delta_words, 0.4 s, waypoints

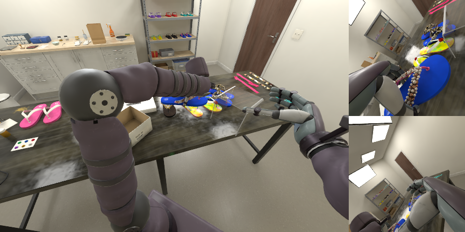R 251 226 303, -53 17 83, 83 -8 55, 114, tips 15 -24 137, 21 109 141, 4 109 141, -13 110 136, -28 111 118. L 57 431 586, -22 98 2, -7 1 -100, 65, tips 16 -3 140, 21 -84 140, 4 -82 140, -13 -88 136, -27 -82 121. Camera 674, 0 69 73, 100 0 0

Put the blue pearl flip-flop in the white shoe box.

R right 0 tipaway 0 L left 117 down 21 near 26 ccw 18 close 15t500487499i500509499m500504499r500502500l500501500
